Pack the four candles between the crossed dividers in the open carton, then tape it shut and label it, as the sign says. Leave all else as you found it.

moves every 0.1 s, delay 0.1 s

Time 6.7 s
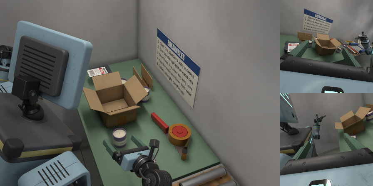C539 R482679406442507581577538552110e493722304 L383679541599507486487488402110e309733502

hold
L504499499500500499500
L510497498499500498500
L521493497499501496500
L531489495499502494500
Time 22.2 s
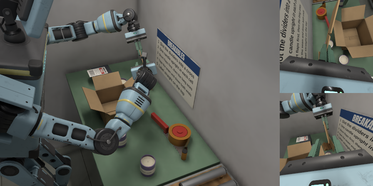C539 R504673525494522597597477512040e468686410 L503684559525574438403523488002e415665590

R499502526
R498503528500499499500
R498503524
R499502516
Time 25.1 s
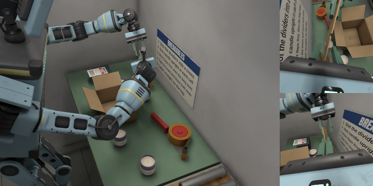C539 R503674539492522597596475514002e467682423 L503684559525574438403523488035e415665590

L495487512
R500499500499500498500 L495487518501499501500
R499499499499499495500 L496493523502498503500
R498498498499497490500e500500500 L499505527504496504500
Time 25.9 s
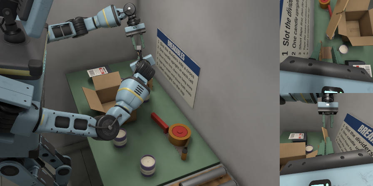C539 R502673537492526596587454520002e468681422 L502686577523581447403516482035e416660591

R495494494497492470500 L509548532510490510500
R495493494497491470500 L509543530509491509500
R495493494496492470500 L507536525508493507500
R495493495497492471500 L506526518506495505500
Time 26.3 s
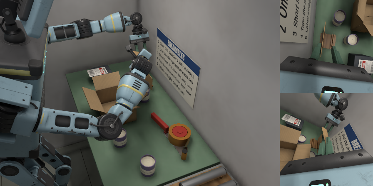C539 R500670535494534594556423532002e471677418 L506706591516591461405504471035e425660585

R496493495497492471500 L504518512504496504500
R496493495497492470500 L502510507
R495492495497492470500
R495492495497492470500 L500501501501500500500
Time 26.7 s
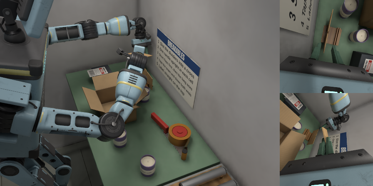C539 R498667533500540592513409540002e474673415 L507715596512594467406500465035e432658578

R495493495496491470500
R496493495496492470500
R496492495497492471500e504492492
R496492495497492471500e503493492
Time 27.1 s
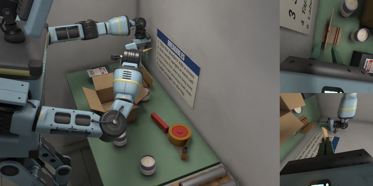C539 R496664531507543590467416543002e476668411 L507715597512594468406500465035e432658578

R496492495497492470500
R496491495497492470500
R496492495497492470500
R495491495497491470500
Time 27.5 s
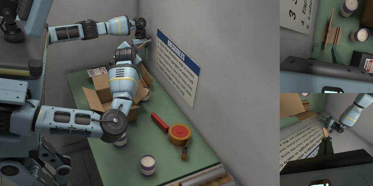C539 R494660528517541590426446539002e478663406 L507715597512594468406500465035e432658578

R495491495497492471500
R496491496497493473500
R496493497497494476500
R497495497498495481500
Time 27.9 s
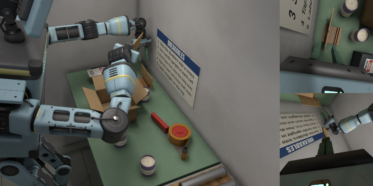C539 R492656526523537590406484531002e480658402 L507715596512594468406500465035e432658578

R498497498499496488500
R499498499499498493500
R500498500500499497500
R500500500
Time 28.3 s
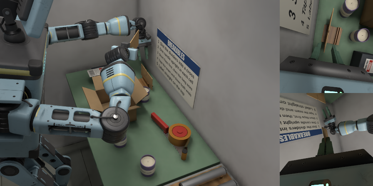C539 R491655526525534591404500526002e480656401 L507715596512594468406500465035e432658578

hold
hold
L501504499
L502509497
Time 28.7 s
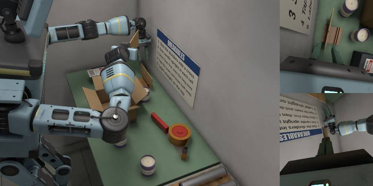C539 R491655525524534591403500526002e480656401 L507715596512594468406500465035e432658578

L502515494
L502520493
L503525491
L504525491
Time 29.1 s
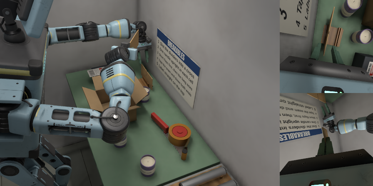C539 R491655525524534591403500526002e480656401 L508721594512594467406500465035e434660576

L503523492
L503519493
L502513496
L501506498
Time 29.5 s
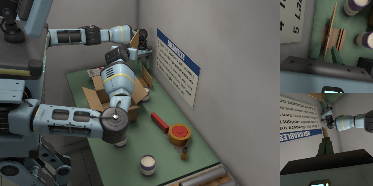C539 R491655526524534591403500526002e480656401 L509731590512594467406500466035e439662568

L500502500
hold
hold
L501500499500500500465
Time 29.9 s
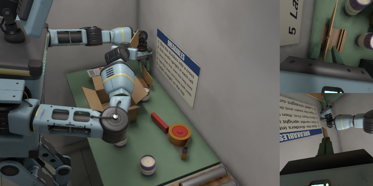C539 R491655526524534591403500526002e480656401 L509732590512594468406500465035e440662568

hold
L500500500
hold
hold
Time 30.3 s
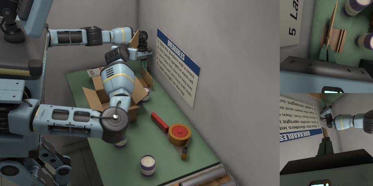C539 R491655525524534591403500526002e480656401 L509732590512594468406500465002e440661567

hold
Le497502503
L501496500e492505510
L500490500e486507516
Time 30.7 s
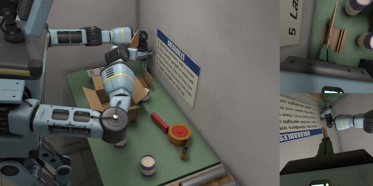C539 R491655525524534591403500526002e480656401 L509732590512594468406500465002e439662568

L498481500e481506522
L496473499e479502524
L493470497e478500524
L492469496e480498522
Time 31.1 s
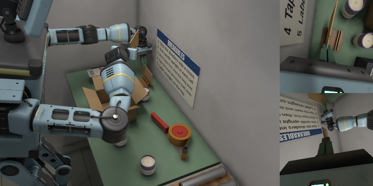C539 R491655526524534591403500526002e480656401 L508723590512594468406501465002e432664576

L493475497
L495483498
L497491498
hold
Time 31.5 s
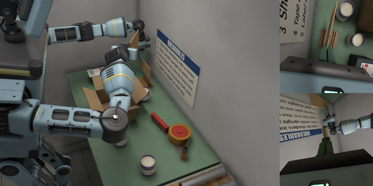C539 R491655525524534591403500526002e480656401 L506714589512594468406501465002e425663583

hold
hold
R504502503500502500500 L499498497500498500500
R507505506500504500500 L496496494501496501500
R509507507500504500500 L491493489501493501500
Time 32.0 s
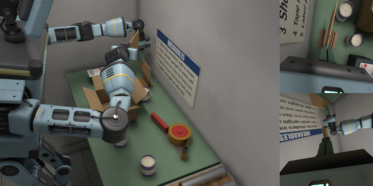C539 R492656526525534590404500527002e480657402 L505713588513594468407500464002e424663584

R509508508500504500500 L488489483501489501500
R509508508500505500500 L484483478500485500500
R507507506500505500500 L482477474499483499500
R504504503 L482470472497482498500
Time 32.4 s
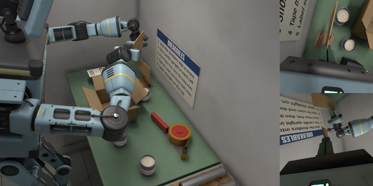C539 R496659530532534588406500534002e479660407 L500707580518595473415501447002e412665593

L483464470495481498500
R500499500 L484461469494479497500
L486462467494479498500
L488467465496480499500
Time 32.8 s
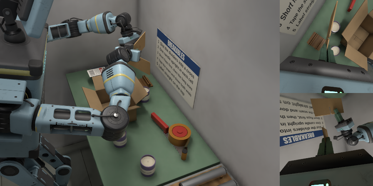C539 R497660530533534588407500536002e479660407 L493694569528592474431501427002e404663597

L490473464499481501500
L491481466501483503500
L493487470502486504500
L495492479502490503500
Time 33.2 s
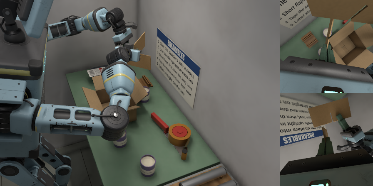C539 R497660530533534588407500536002e479660407 L488682553534593483457499410002e408661596

L497495487502493502500
L498498494
hold
hold
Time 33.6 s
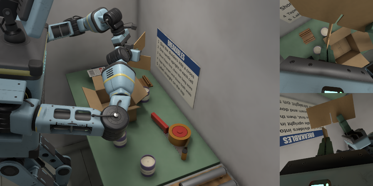C539 R497660530533534588407500536002e479660407 L487680548533594488465501406002e411660594

hold
R500501500 L504500498
R500502500 L508500496500500501500
R501503500 L512500494
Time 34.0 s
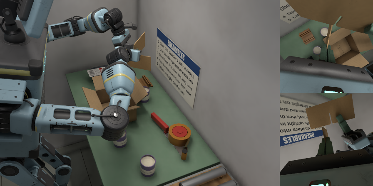C539 R497660530533534588407500536002e479660407 L488680547533594488464500407002e412660594

R501503500 L515500492500500500500
R500504500 L513500493
R499506500 L509500495
R499511500 L505500498
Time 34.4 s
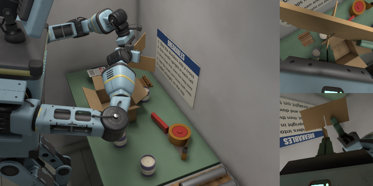C539 R497661530533534588407500536002e479661407 L494680544532594488465500407002e417660591

R500517500
R500523500
R500526500
R500529500
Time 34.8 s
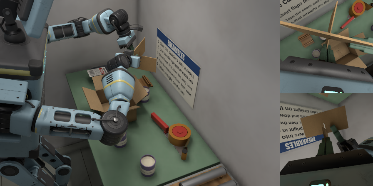C539 R497671530533534588407500535002e477667406 L494680544532594488464500407002e418660590

R501530500
R500527500
R500522499
R500515499
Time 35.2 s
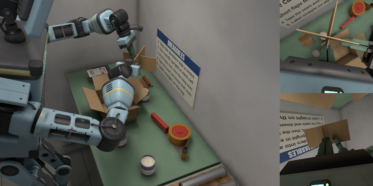C539 R497681530533534588407500535002e475673406 L494680544532594488464500407002e418660590

R500509500
hold
hold
R500500500
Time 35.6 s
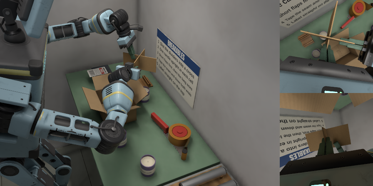C539 R497685530533534588407500536002e474676405 L494680544532594488465500407002e418660590

hold
R500500500500500500538
hold
hold
hold
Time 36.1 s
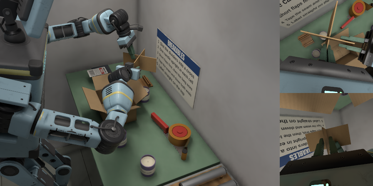C539 R497685530533534588407500536032e474676406 L494680544532594488464500407002e418660590

hold
hold
hold
hold
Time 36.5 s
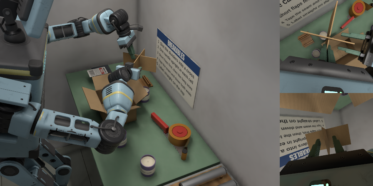C539 R497685530533534588407500536040e474676406 L494680544532594488464500407002e418660590

R500499499
R499498496
R497497491
R494495484
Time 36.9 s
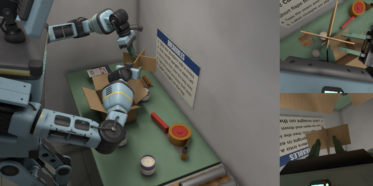C539 R497684529533534588407500536040e474675404 L494680544532594488464500407002e418660590

R492493477499501500500 L499500499
R494495467498503503500 L496503496500503499500
R497499459496506506500 L492506492500507499500
R502506452493510510500 L484511487500512498500
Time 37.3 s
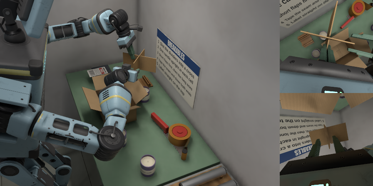C539 R494682520535536587407499538040e474675396 L494680543533594487463500407002e418661590

R506512448491514513500 L477514483500517498500
R510519444489517517500 L469519479500522498500
R513525440488519519500 L463522476500526499500
R514526438487521520500e494495472 L462524476500528501500
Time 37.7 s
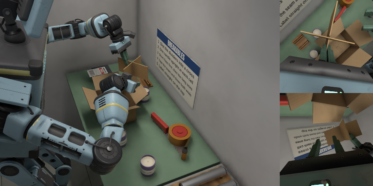C539 R496687497542553574418488555040e473673381 L484686536532593480442502419002e411664593

R514526437486521520500 L465524477500528502500
R513526437486521520500 L471522479500524502500
R513526437486521520500 L478519483501519502500
R512525437486521521500 L486514488501514502500
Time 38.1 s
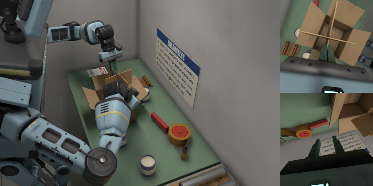C539 R502697471542577548443481580040e470670369 L470696526520593469415501448002e405668595

R511524437487521521500 L493509492501509501500
R511523437487521520500 L497505496500505500500
R509522440487520519500 L499502498500502500500
R508519447488518517500
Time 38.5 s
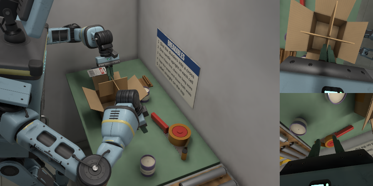C539 R507708444526594521476486596040e467667360 L465701523514594468408500461002e406670594

R506516456490515514500
R504511469493510510500
R503507480495507507500
R502503490
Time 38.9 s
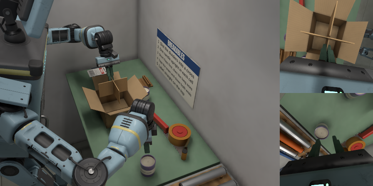C539 R509714425508600503500497600040e466665357 L465701523514594468408500462002e406670594

hold
hold
hold
R500500501500500500540
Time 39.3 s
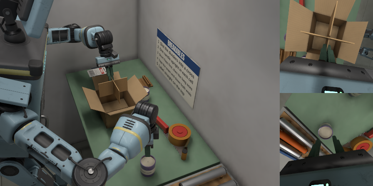C539 R510715422505600500503500600040e466665357 L465701523514594468408500461002e406670593

R500500500500500500540
R500500500500500500540
R500500500500500500529
hold
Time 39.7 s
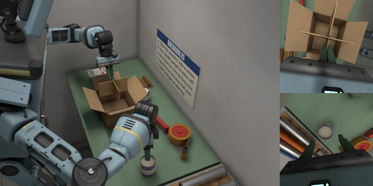C539 R510715422505600500503500600084e466665357 L465701523514594468408500461002e406670593

hold
R500502500 L501501499
R500506500 L502504498
R500513499 L503510496
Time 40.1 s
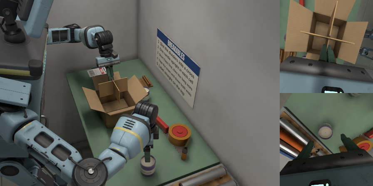C539 R510716422505600500503500600092e466666357 L466702522514594468408500461002e406671593

R501521498 L504517496
R501526498 L503523497
R501528497 L501527499
R501527498 L500529500
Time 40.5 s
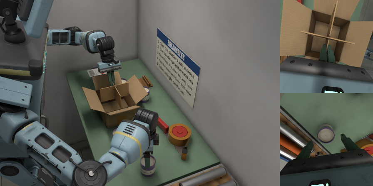C539 R510726421505600500503500600092e464670357 L467711521513594468408500462002e406675592

R501524498 L500530500
R501518499 L500530500
R501512500 L500529500
R500506500 L500526500
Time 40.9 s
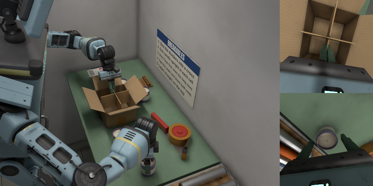C539 R511734421505600500503500600092e463672358 L467722521513594468408500462002e403678591

L500523501
R500501500 L500517500
L500511500
L500506500
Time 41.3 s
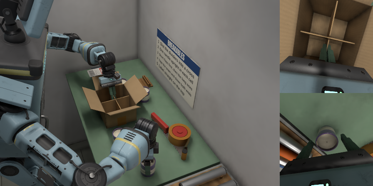C539 R511735421505600500503500600092e463673358 L467731521513594468408500462002e402682590

hold
L500500500
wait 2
R500500500499500500468 L500500500500500500540
L500500500500500500540
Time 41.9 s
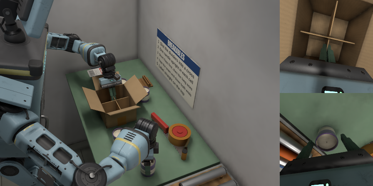C539 R511735421505600500503500600092e463673358 L467732521513594468408500462002e401682589

L500500500500500500540
L500500500500500500540
L500500500500500500534
hold
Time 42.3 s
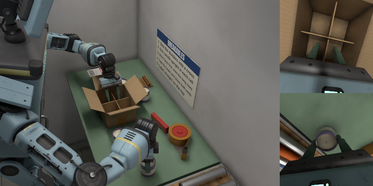C539 R511735421505600499503500600065e464673359 L467732521514594468408500462059e401682589

hold
hold
R500497500 L500497500
R500492500 L500493500
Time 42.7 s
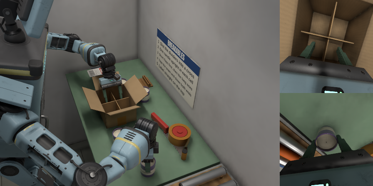C539 R511735421505600499503500600065e464673359 L467732521513594468408500462071e401682589

R500483501501500500500 L500486500
R499475502 L499478500
R498466507502499501500 L501471501500502499500
R494460515504498502500 L504469503501505498500
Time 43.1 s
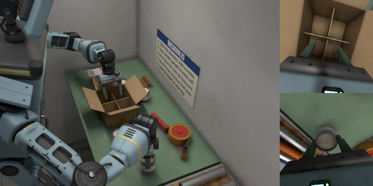C539 R510726422504600501502499600065e465669358 L467723521514594468407501462071e403679591

R490457526507497503500 L508471505501510496500
R484459536509495505500 L512476507502516494500
R479460544510495506500 L517481511503521492500
R475462548509497506500 L520486513503525490500
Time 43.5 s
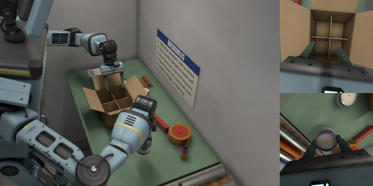C539 R505710434499599512497488599065e467666360 L471713523515594468402508479071e405675592

R470465551508498506500 L523488518505527489500
R468469551506500506500 L525488523508527490500
R466474551505501505500 L527489528511528492500
R465478552503503504500 L528492532514527495500
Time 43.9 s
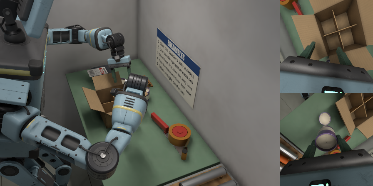C539 R492696455490597521497478598065e473664371 L481707532515594470405522520071e409671592

R465486551500504503500 L529496533516526497500
R465493552497505501500 L531501531517527498500
R467503552494506498500 L532508526517527500500
R469512550491507495500 L532514518515527501500
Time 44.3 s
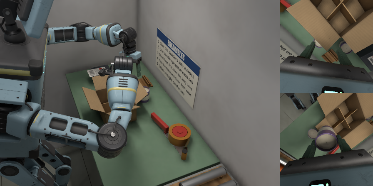C539 R475692480490598519505482598065e479663397 L496707547509599489425513564071e422664586

R473518545490507493500e500486558 L530518509512526501500
R479520538489506491500e496484553 L526519503509524501500
R485517529490505492500e493490545 L520516499506519501500
R489513520493503495500 L514513497504513500500
